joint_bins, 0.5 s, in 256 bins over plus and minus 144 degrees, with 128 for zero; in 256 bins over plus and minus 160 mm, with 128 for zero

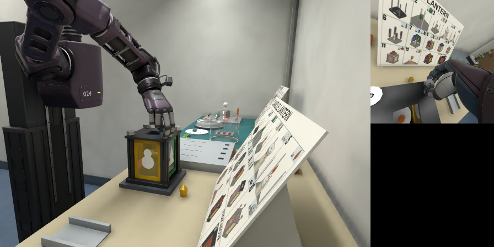R joints 120 36 -128 126 68 -81 134, 462 -152 136, 3 5 -100, 73 -68 -1, 18, tips 13 23 104, 20 53 105, 5 54 105, -8 36 47, -18 35 43. Torso joints 641. Base. Camera 691 -719 287, -28 94 -20, 96 29 2

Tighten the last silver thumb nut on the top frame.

131 138 123 133 116 145 103 80 125 114 131 129 137 130 128 135 130 128 128 128 128 128 128 128 128 128 128
